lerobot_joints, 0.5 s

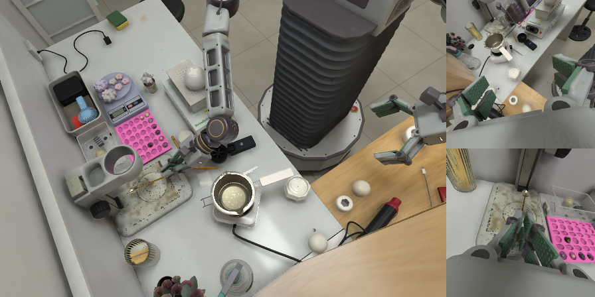R joints 78 -2 -108 46 -151 63 100, 831 -11 834, 80 -29 -53, -35 -94 0, 6. L joints -16 50 41 130 -84 88 -29, 437 369 1051, 45 -58 -68, -77 -63 4, 112. Torso joints 313. Camera 871 390 1659, -24 -37 -90, -73 68 -9
{"right_j1.pos": 77.6, "right_j2.pos": -2.4, "right_j3.pos": -108.2, "right_j4.pos": 46.3, "right_j5.pos": -151.4, "right_j6.pos": 62.6, "right_j7.pos": 99.7, "right_grip.pos": 5, "left_j1.pos": -16.2, "left_j2.pos": 49.5, "left_j3.pos": 41.3, "left_j4.pos": 129.9, "left_j5.pos": -83.8, "left_j6.pos": 88.1, "left_j7.pos": -28.6, "left_grip.pos": 100, "t1.pos": 313.2}

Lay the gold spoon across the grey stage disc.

{"right_j1.pos": 76.9, "right_j2.pos": -5.9, "right_j3.pos": -114.3, "right_j4.pos": 39.8, "right_j5.pos": -146.9, "right_j6.pos": 58.0, "right_j7.pos": 101.6, "right_grip.pos": 0, "left_j1.pos": -16.1, "left_j2.pos": 49.6, "left_j3.pos": 41.3, "left_j4.pos": 130.0, "left_j5.pos": -83.8, "left_j6.pos": 88.2, "left_j7.pos": -28.6, "left_grip.pos": 100, "t1.pos": 312.9}
